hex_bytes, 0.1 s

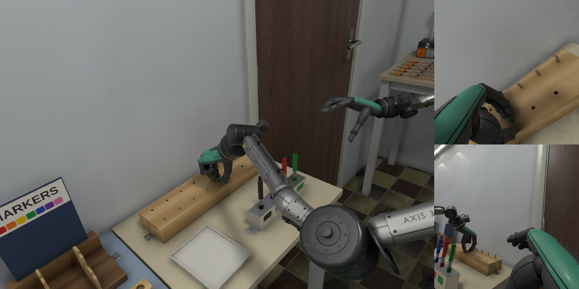R 327 469 855, -78 53 -34, -62 -70 35, 96, tips 15 -12 123, 21 106 124, 4 106 125, -13 107 122, -28 104 102. L -46 544 730, -5 100 5, 71 7 -70, 18, tips 15 -30 124, 24 -63 125, 7 -63 126, -10 -40 66, -21 -39 59. Base. Camera 610, -5 51 86, 100 10 0

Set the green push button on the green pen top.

800800800800800800000800800800800800800800800800800800800800800800800800800800800800D3380080080080080D806800813800800800800800800800800800800
